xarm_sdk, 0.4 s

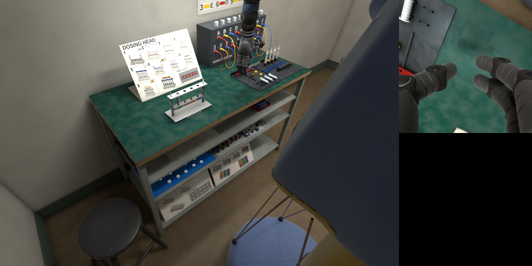R 654 -347 940, -1 -10 -100, -33 94 -9, 24, tips 0 -24 177, 15 23 178, -15 22 178. Base. Camera 26 554 1474, 54 -49 -68, -67 -74 -1
arm.set_servo_cartesian([653.7, -347.2, 940.1, -174.8, -2.2, -160.9])
arm.set_gripper_position(134)
arm.move_thumb(0.0, -23.9, 176.6)
arm.move_index(15.2, 22.8, 178.2)
arm.move_middle(-15.2, 22.2, 178.1)
base.move(0.0, 0.0, 0.0)

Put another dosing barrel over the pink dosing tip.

arm.set_servo_cartesian([638.1, -439.0, 910.5, -172.9, -1.5, -174.8])
arm.move_thumb(0.0, -24.0, 176.5)
arm.move_index(15.2, 23.4, 178.3)
arm.move_middle(-15.2, 22.1, 178.2)
